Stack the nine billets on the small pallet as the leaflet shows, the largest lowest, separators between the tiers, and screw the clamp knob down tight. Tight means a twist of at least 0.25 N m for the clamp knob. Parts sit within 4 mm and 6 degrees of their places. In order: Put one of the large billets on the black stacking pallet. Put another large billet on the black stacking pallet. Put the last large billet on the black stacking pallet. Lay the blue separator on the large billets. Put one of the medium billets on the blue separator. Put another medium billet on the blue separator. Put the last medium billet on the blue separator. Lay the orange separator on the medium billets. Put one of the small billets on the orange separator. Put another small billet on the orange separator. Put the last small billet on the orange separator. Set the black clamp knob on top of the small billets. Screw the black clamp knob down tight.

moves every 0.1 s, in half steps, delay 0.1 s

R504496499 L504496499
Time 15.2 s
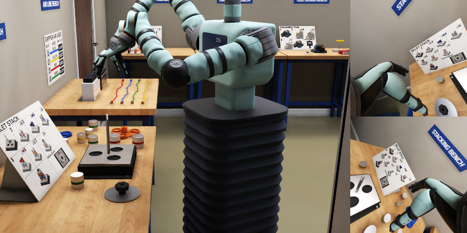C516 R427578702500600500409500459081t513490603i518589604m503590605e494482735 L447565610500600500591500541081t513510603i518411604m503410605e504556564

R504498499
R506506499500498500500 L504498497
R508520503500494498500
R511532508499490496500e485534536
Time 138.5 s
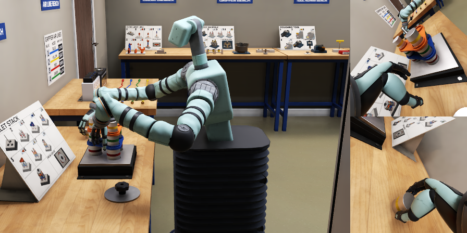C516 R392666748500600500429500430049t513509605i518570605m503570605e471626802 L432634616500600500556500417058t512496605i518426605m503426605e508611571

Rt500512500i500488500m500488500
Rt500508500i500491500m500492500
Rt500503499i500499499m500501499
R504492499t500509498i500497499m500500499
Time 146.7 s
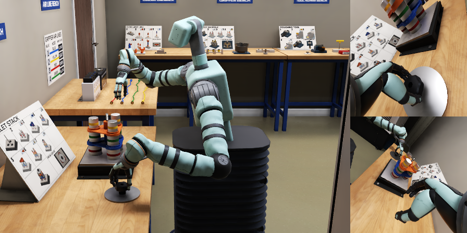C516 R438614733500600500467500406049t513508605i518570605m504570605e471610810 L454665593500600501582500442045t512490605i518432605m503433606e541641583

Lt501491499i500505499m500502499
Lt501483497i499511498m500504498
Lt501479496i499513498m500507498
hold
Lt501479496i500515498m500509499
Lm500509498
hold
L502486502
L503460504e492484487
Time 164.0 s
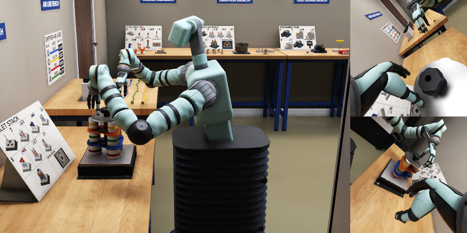C516 R438614733500600500467500406049t513508605i518570605m504570605e471610811 L420612661495600508549509414065t513498606i518422606m504419605e473613595

L548496509489500493500i500499498e501482492
L540496510493500493500t500499499i500500499
L525498508495486497500t500497500i500501500m500501500
L510498503498464498500t501484501i500512501m500506500
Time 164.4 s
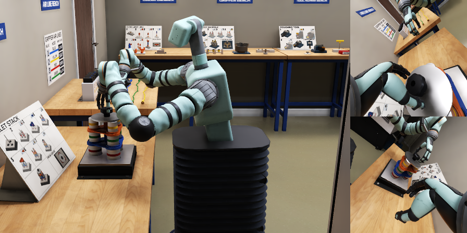C516 R438614733500600500467500406049t513508605i518570605m504570605e471610810 L431611662499600500551501414065t513501605i518422605m504423605e475608591

L504496499500442498500t500498500i500501500m499500500
L502496500502424500500i500498500m500499500e501462490
L502496502500414502500
L500496502500412500500e480434513
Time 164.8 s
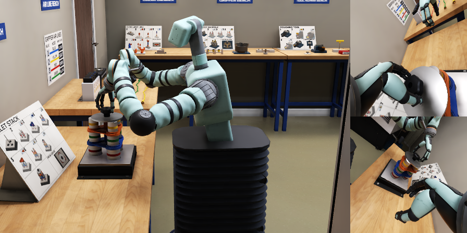C516 R438614733500600500467500406049t513508605i518570605m504570605e471610810 L431611662500600500581500441057t513495605i518426606m503425605e475602588

L500496502502412500500
L502496502502410502500
L502496502500420502500
L502496500500436500500
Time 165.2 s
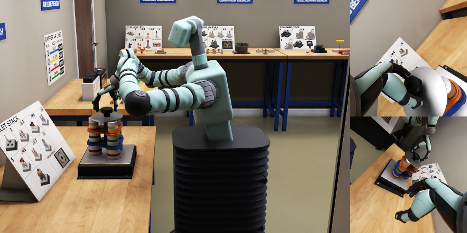C516 R438615733500600500467500406049t513508605i518570605m504570605e471610810 L431611662500600500600500506061t513498605i518424606m504424605e471584592

L502496500500458500500
L502496500500482500500
hold
Lm500501500
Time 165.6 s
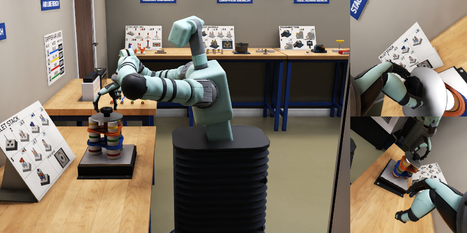C516 R438615733500600500467500406049t513508605i518570605m504570605e471610810 L431611662500600500592500539061t513498605i518424606m504424605e468573598

Lt500494500i500505500m500506500
Lt500489500i500511500m500512500
Lt500489500i500511500m500512500
Lt500489500i500511500m500510500
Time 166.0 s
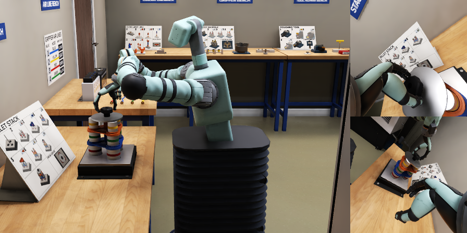C516 R438614733500600500467500406049t513508605i518570605m504570605e471610810 L431611662500600500592500539052t513493605i518428606m504429605e468573598

Lt500501500i500500499m500501500
Lt501485498i499509499m500505499
Lt502470493i499518496m500510497
Lt503461487i499525494m500514496
hold
Lt504461486i499526492m501517495
L502496498
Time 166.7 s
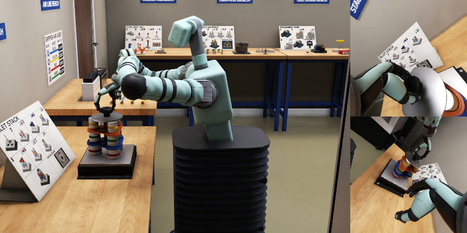C516 R438614733500600500467500406049t513508605i518570605m504570605e471610811 L431611662500600500592500538040t513487605i518435605m503434605e468573598

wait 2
Lt503463487i499524493m500516495
Lt503465488i499523494m500515496
Lt503467489i499522494m500514496
Lt502468490i498521495
Lt502468491i498520495m501513496
hold
L504496497500516500500e501530490
L504496497500540500500
L504496497500554500500
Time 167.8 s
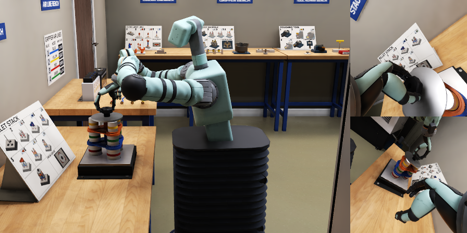C516 R438615733500600500467500406049t513508605i518570605m504570605e471610811 L431611662500600500596500529040t515488605i517435605m503435605e469579595

L504496499500558502500t498465488i500523494m501513496
L502496502500544502500t495463487i501524493m501513496
L502496502500520500500
Lt495462486i500525493m501514496
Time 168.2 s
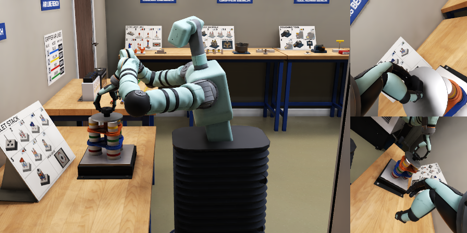C516 R438614733500600500467500406049t513508605i518570605m504570605e471610811 L431611662500600500600500496039t518488605i517435605m503436605e471587591

Lt496463487i499524493
Lt496464488i499522494m501514496
L502496498500516500500t496466489i499521494m501513496
L502496498500540500500t495467490i499520495e510550488
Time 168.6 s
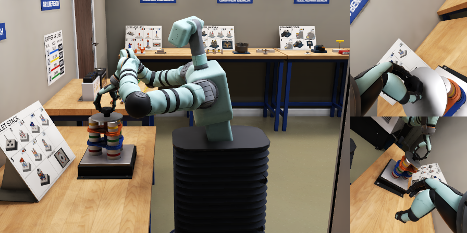C516 R438614733500600500467500406049t513508605i518570605m504570605e471610811 L431611662500600500600500494040t516488605i518436605m503435605e472588591

L502496498500556500500t496469491i499519496m501512497
L502498498500560500500t495470491i499518496
L502498498500544502500
L502496498500520500500t493471492
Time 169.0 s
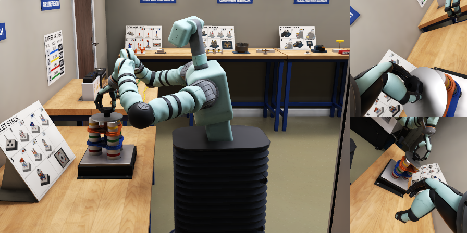C516 R438614733500600500467500406049t513508605i518570605m504570605e471610811 L431611662500600499591500459040t516488605i518436605m503435605e474598589

Lt492469491i500519495
Lt492467489i500521494m502513496
hold
L502496498500518500500
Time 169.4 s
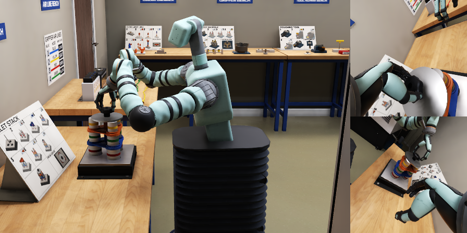C516 R438615733500600500467500406049t513508605i518570605m504570605e471610810 L431611662500600500588500452040t517488605i517436605m503436605e475599588

L502496498500542500500t491465488i500522494
L502496498500558500500e499542510
L502498498500562500500t490465488
L502498498500546500500t488465488
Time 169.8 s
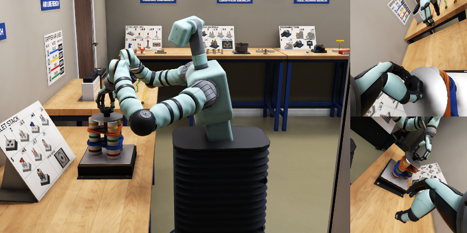C516 R438614733500600500467500406049t513508605i518570605m504570605e471610810 L431611662500600500573500431039t518488605i518436605m503436605e475605589

L502496498500524500500
Lt484466488i499521494
hold
Lt483467489i500520495
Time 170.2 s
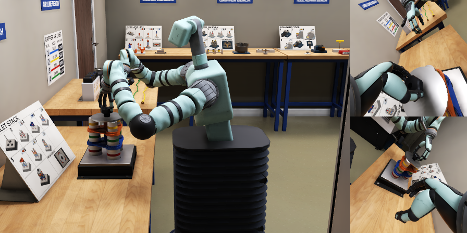C516 R438614733500600500467500406049t513508605i518570605m504570605e471610810 L431611662499600500558500419039t521487604i517436605m503436605e475607590

L500496498500524498500
L500496498500554498500e485518520
L500496498500552500500
L497496494500528502500t494470491i499520495m501512497
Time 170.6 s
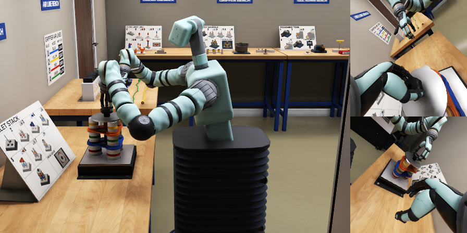C516 R438614733500600500467500406049t513508605i518570605m504570605e471610810 L432611663500600500539500408036t522486604i519438605m504436605e474609592

Lt494474492i498515496m500511497
Lt493479495i498512497m500509498
Lt492483496i498510498m500507498
Lt495492499i499505499m500504499
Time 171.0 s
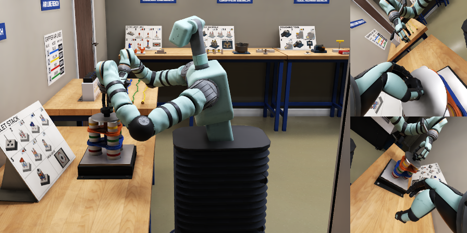C516 R438614733500600500467500406049t513508605i518570605m504570605e471610810 L432611663499600501532501405035t525484604i519438605m503436605e473610593

Lt499500500i500501500m501500500
Lt499501500i501500500m500499500
Lt498501500i500499500m500498500
Lt497502500i499499500m500498500
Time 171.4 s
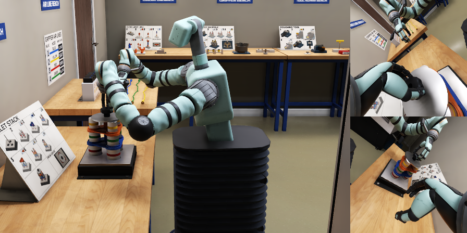C516 R438615733500600500467500406049t513508605i518570605m504570605e471610810 L431611662499600501532501405039t528486604i520436605m503434605e473610593

Lt497503500i499498500m500497500
Lt493509500i498493500m500492500
Lt488512500i498489499m500490500
Lt487509500i497489499m500494500
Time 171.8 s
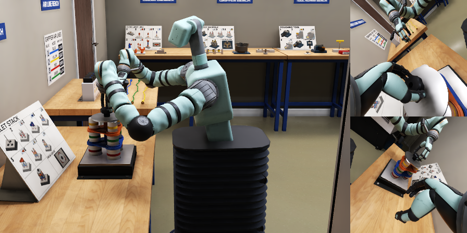C516 R438615733500600500467500406049t513508605i518570605m504570605e471610810 L431611662499600500532501405050t523492604i519430606m503429605e473610593

Lt492503500i499496500
hold
Lt499498501
hold
Li500501500
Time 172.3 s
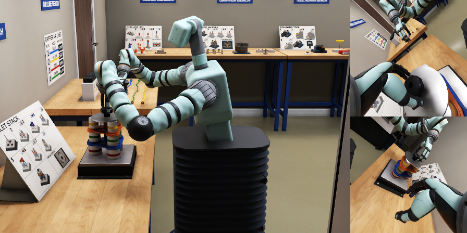C516 R438614733500600500467500406049t513508605i518570605m504570605e471610811 L431611662499600500532500405061t513497605i518424605m503424605e473609593

Lt500499500
hold
L502484500
L502462500
L512450484500494500500
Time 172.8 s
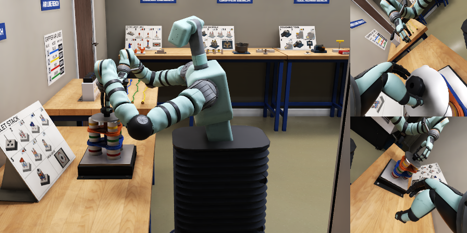C516 R438615733500600500467500406049t513508605i518570605m504570605e471610811 L431609662499600500532500405059t513496605i518425605m503424605e473608593

L526450458500486500500
L537456436500478500500e546468451
L542462425500468498500e561470445
L544468427500462498500
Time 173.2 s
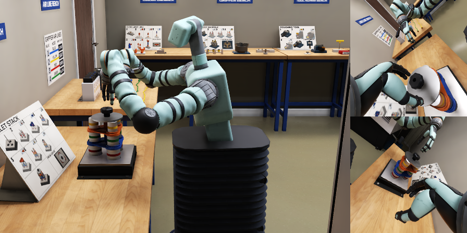C516 R438614733500600500467500406049t513508605i518570605m504570605e471610811 L437599651499600500544500410059t513496605i518425605m503424605e478600585

L545470431500456500500
L542470439500456500500
L539468448500462498500
L530470455500470498500e554470480
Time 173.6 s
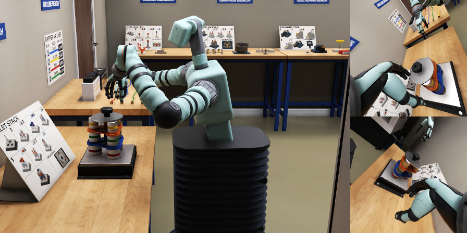C516 R438614733500600500467500406049t513508605i518570605m504570605e471610810 L446592637499600500571501429059t513496605i518425605m503424605e497591573

L519476463498476498500e538482486
L510486474498486498500e525486492
hold
L504496497500498500500
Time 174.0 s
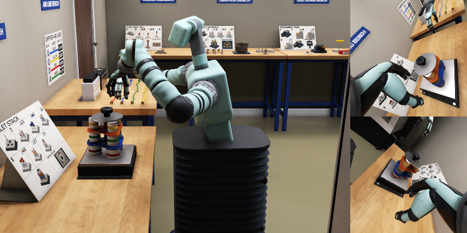C516 R438615733500600500467500406049t513508605i518570605m504570605e471610810 L449589630500600500580500440059t513496605i518425605m503424605e507586570

hold
hold
hold
L502498502
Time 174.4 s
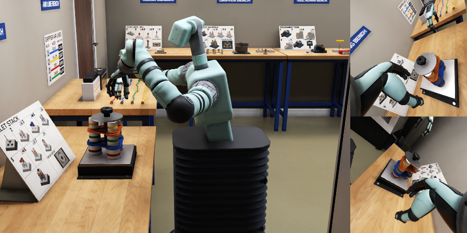C516 R438614733500600500467500406049t513508605i518570605m504570605e471610810 L449588630500600500581500441059t513496605i518425605m503424605e508586569

hold
hold
hold
hold
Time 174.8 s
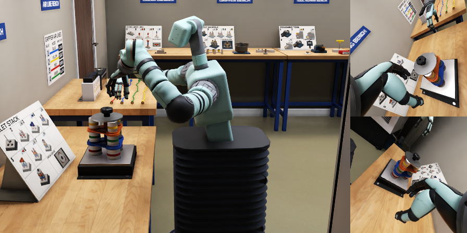C516 R438614733500600500467500406049t513508605i518570605m504570605e471610810 L449589630500600500581500441059t513496605i518425605m503424605e507586570

hold
hold
hold
hold
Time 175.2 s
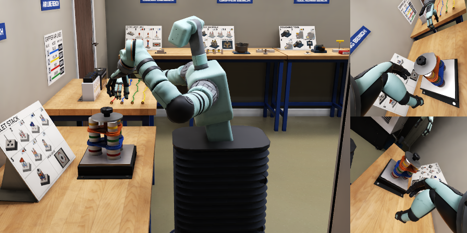C516 R438614733500600500467500406049t513508605i518570605m504570605e471610810 L449589630500600500581500441059t513496605i518425605m503424605e507586570

done
